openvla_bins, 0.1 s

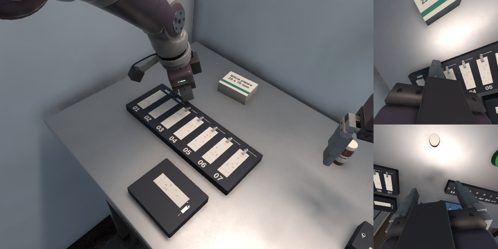R 282 65 423, -3 66 75, 94 28 -20, 94. L 1 -72 648, 19 51 84, 21 82 -54, 0. Camera 476, 3 -66 -75

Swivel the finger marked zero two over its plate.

128 128 128 128 128 128 255 125 129 127 128 129 128 0
